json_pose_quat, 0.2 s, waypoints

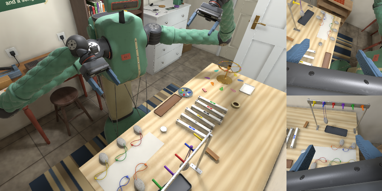R 548 -353 1267, 78 20 -60, 39 -90 21, 96. L 522 185 1377, 11 -78 -62, -96 -25 14, 110. Camera 1070 -556 1718, -60 43 -68, 58 81 0
{"right": {"position": [0.548, -0.353, 1.267], "rotation": [0.004, 0.864, 0.226, 0.450], "gripper": 0.096}, "left": {"position": [0.522, 0.185, 1.377], "rotation": [0.314, 0.730, -0.527, 0.303], "gripper": 0.110}}

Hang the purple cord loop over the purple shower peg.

{"right": {"position": [0.588, -0.332, 1.252], "rotation": [-0.001, 0.868, 0.208, 0.450], "gripper": 0.088}, "left": {"position": [0.524, 0.183, 1.376], "rotation": [0.315, 0.729, -0.528, 0.302]}}
